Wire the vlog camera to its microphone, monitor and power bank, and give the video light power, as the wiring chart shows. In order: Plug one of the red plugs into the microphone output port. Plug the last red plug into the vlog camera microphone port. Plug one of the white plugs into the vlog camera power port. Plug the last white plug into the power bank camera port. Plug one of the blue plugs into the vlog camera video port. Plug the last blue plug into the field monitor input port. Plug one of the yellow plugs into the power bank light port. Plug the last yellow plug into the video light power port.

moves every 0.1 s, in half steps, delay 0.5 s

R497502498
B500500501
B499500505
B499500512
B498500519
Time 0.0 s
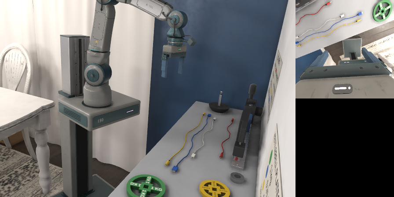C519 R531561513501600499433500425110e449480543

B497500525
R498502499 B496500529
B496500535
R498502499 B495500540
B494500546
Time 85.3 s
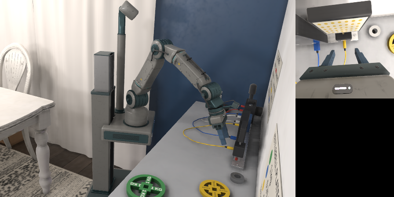C519 R591623493536592482457499410065e516537567

R483488508502498504500
hold
R500500500502500501500
hold
hold
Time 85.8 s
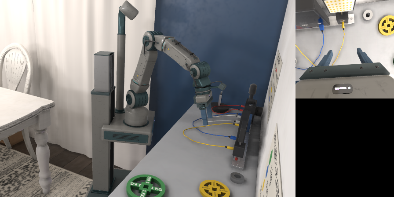C519 R572607501525596488457500410080e507532578

hold
hold
hold
hold
hold
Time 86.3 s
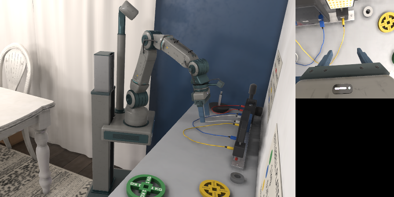C519 R571606502524596489457500410080e507532578

hold
hold
hold
hold
hold
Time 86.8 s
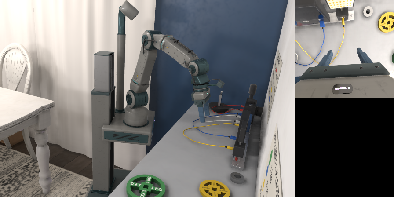C519 R571606502524597489457500410080e507532578

hold
hold
hold
hold
hold
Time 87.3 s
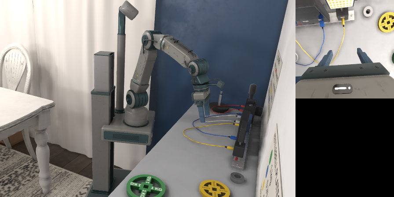C519 R571606502524597489457500410080e507532578

done
